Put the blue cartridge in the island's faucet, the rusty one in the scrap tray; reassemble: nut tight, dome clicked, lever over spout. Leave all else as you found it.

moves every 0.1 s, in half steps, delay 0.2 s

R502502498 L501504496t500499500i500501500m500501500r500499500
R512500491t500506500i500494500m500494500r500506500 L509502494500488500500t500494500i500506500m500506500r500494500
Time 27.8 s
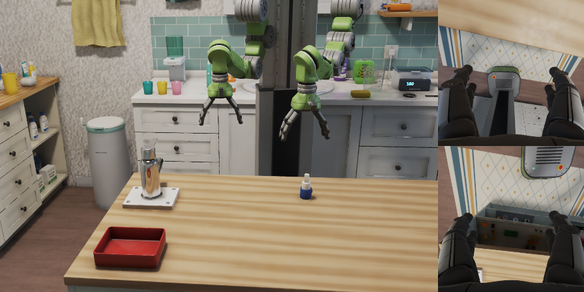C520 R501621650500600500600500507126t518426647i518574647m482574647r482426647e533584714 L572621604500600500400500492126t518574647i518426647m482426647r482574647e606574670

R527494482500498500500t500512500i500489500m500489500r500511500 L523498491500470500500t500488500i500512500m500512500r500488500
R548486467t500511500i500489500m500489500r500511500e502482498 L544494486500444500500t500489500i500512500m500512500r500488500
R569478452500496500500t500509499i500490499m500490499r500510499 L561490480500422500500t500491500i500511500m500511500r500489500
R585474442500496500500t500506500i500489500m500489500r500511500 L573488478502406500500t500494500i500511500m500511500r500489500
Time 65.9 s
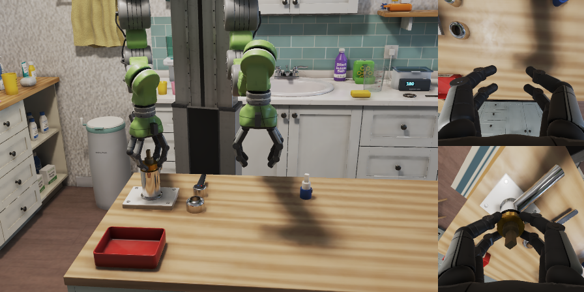C520 R448622553500600500563500578027t519478645i518522646m482522645r482477646e433574627 L525604511500600500599500490049t518533647i518467647m482467647r482533647e522569583

R498498498500392500500
R498498498500392500500
R500498498498392500500
R500498500498392500500
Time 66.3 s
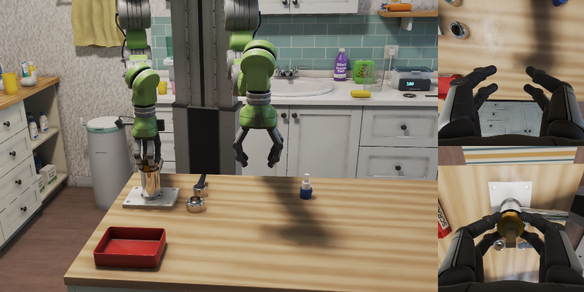C520 R448622553500600501489499599027t519478645i518522646m482522645r482477646e433571627 L525604511500600500599500490049t518533647i518467647m482467647r482533647e522569583

R500498500500392500500
R500498500500392500500
R500498500498392500500
R500498500498392500500
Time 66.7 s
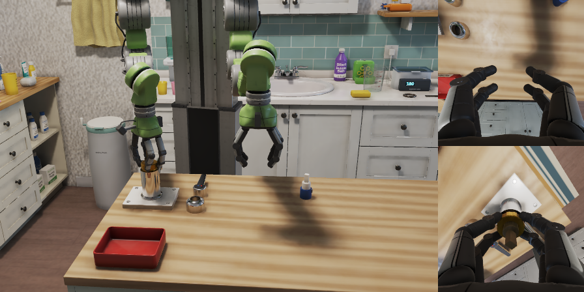C520 R448622553500600501422500563027t519478645i518521646m482522645r482477646e433567628 L525604511500600500599500490049t518533647i518467647m482467647r482533647e522569583

R500498500500392500500e500490498
R500498500500392500500
R500498500500392500500i501460478m501462480r501540479e500500500
R500498500500394500500i501460477m501462479r501540478
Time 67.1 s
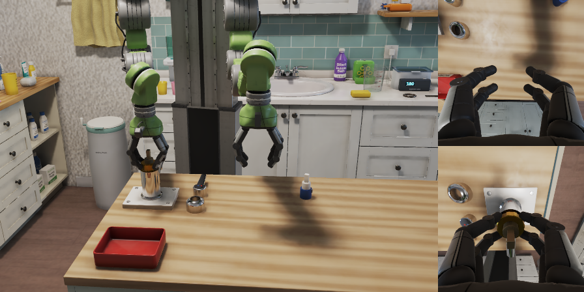C520 R448622552499600500400500499027t519478645i518521646m482522645r482477646e433565628 L525604511500600500599500490049t518533647i518467647m482467647r482533647e522569583

R500498500500406500500i501460477m501462479r501540478
R498498500500422500500t499521491i501468485m501470486r501532485
R498498502500454500500t500507498i500488497m500489497r500512497
R498498502500484500500t500499500i500501500m500501500r500500501
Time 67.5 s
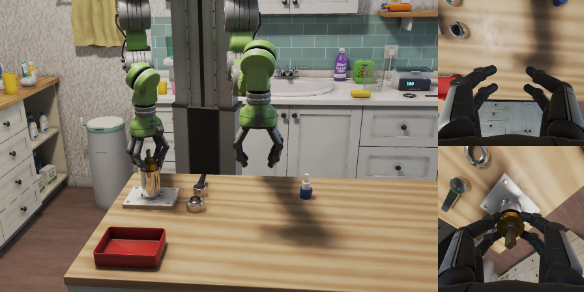C520 R448622552499600500430500428027t519478645i518521646m482522645r482477646e433564628 L525604511500600500599500490049t518533647i518467647m482467647r482533647e522569583

Rt500499500i500501500m500501500r500499500
Rt500499500i500501500m500501500r500499500
Rt500499500i500501500m500501500r500499499
Rt499496500i500506500m500505500r500496500
Rt499494500i500508499m500507500r500495499
Rt499494500i500506500r500496500
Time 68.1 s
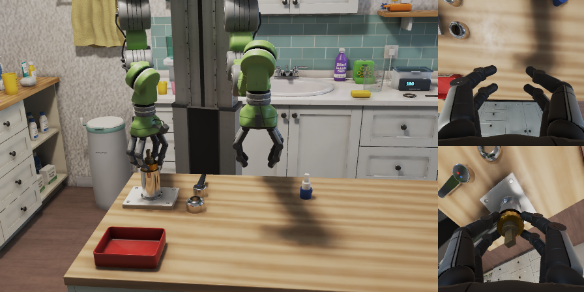C520 R448622552499600500435500424034t520475646i518525647m482525646r482473646e433563628 L525604511500600500599500490049t518533647i518467647m482467647r482533647e522569583

R500502502t499497500r500498500
R500502502500504500500t500500501
R500502502500530500500
R498500502500560500500
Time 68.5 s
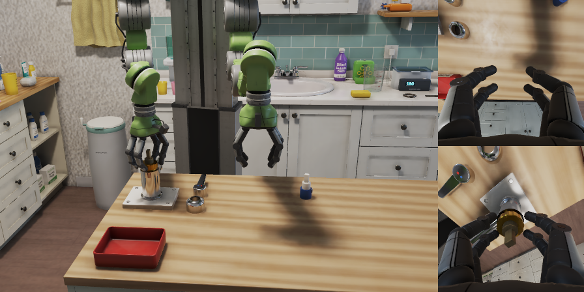C520 R448622552499600500435500424046t518469646i518531646m482531646r482469646e433563628 L525604511500600500599500490049t518533647i518467647m482467647r482533647e522569583

R498500502498586500500
R498500502498600500500
R501502504500606498500
R500502502498608498500
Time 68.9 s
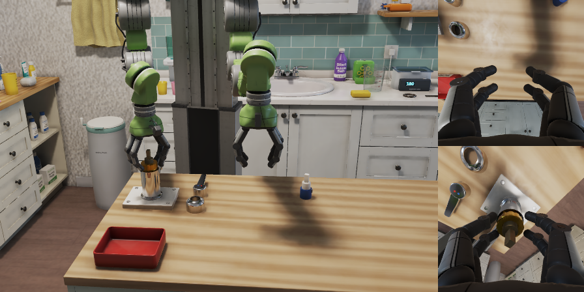C520 R448622552499600500407499462046t519470647i518531647m482531646r482469646e433566628 L525604511500600500599500490049t518533647i518467647m482467647r482533647e522569583

R498502502498608500500
R498502502500608500500
R500500502500608500500
R500502502500608500500
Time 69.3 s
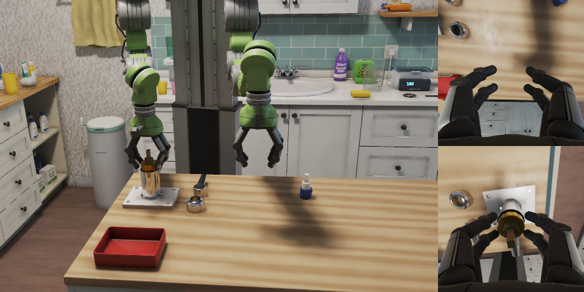C520 R448622552500600500408500539046t519470647i518531647m482531646r482469646e433571628 L525604511500600500599500490049t518533647i518467647m482467647r482533647e522569583

R498502502500608500500
R498502502500608500500
R500500502500608500500
R500502502498608500500
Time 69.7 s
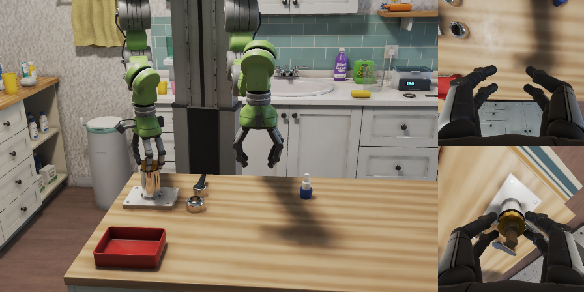C520 R448622552500600500463500593046t519470647i518531647m482531646r482469646e433574627 L525604511500600500599500490049t518533647i518467647m482467647r482533647e522569583

R500502502498608500500
R498502502500606500500
R498500502500606498500
R498500502500608500500
